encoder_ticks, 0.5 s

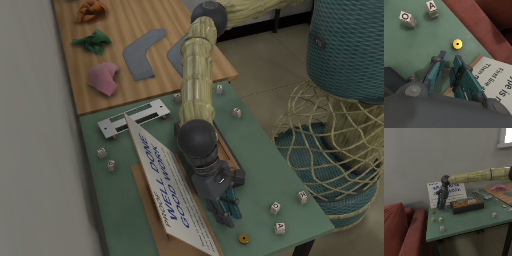R joints 90 -11 86 58 113 71 -54, 735 433 37, -20 38 -90, 87 48 1, 19. Torso joints 486. Camera 973 863 822, -24 -67 -70, -94 35 -2
3076,1923,3022,2705,3331,2851,1428,19,486

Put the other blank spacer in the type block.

3102,1948,3033,2748,3336,2854,1468,0,486
